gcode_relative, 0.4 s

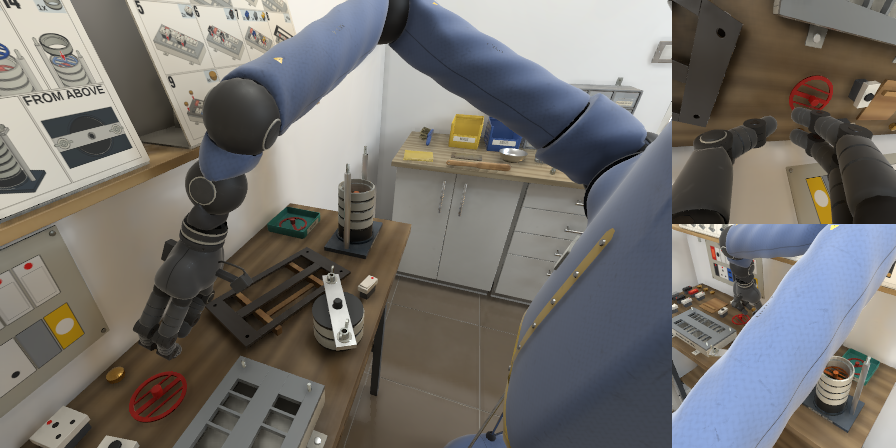R 641 352 866, 25 33 -91, -34 91 24, 16, tips 0 -20 177, 15 18 178, -15 19 178. Base. Camera 228 508 1279, 48 -72 -51, -83 -55 -1

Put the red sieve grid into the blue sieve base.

G91 G1 X-14.0 Y47.8 Z-11.6 A0.7 B-0.8 C5.0 S16.1
